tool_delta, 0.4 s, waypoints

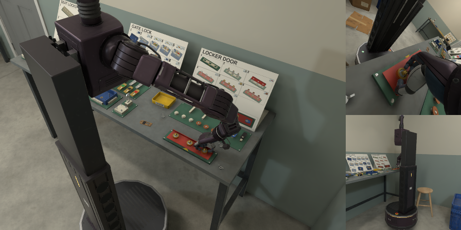R 145 984 808, -1 100 0, -97 0 24, 19, tips 13 18 91, 14 61 92, 6 37 62, -8 34 55, -18 33 49. Base. Camera 1803, 0 68 73, 100 0 0

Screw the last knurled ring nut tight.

R500500500500500500481t502525489i505475487m500500497r500500497l501499499 B500500500
